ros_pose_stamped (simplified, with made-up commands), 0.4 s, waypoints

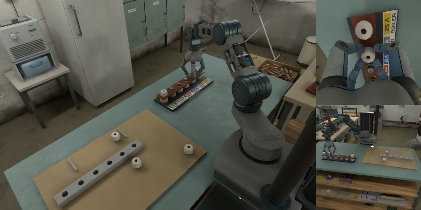R 623 -320 80, -1 0 -100, -59 81 0, 46, tips 0 -32 157, 33 0 158, 0 32 157, -33 0 158. Base. Camera -38 634 771, 56 -53 -64, -72 -69 -4
pose: {position: {x: 0.6229, y: -0.3200, z: 0.0798}, orientation: {x: 0.312, y: -0.950, z: 0.001, w: 0.003}}
gripper: {position: 0.0459}
thumb: {thumb_x: 0.0000, thumb_y: -0.0325, thumb_z: 0.1573}
index: {index_x: 0.0327, index_y: 0.0000, index_z: 0.1576}
middle: {middle_x: 0.0000, middle_y: 0.0324, middle_z: 0.1574}
ring: {ring_x: -0.0326, ring_y: 0.0000, ring_z: 0.1575}
base: {forward: 0.0000, left: 0.0000, turn_left: 0.000}

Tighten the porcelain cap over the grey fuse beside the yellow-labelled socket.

pose: {position: {x: 0.6231, y: -0.3202, z: 0.0797}, orientation: {x: 0.366, y: -0.931, z: 0.001, w: 0.002}}
gripper: {position: 0.0397}
thumb: {thumb_x: 0.0000, thumb_y: -0.0275, thumb_z: 0.1573}
index: {index_x: 0.0277, index_y: 0.0000, index_z: 0.1576}
middle: {middle_x: 0.0000, middle_y: 0.0275, middle_z: 0.1574}
ring: {ring_x: -0.0276, ring_y: 0.0000, ring_z: 0.1576}
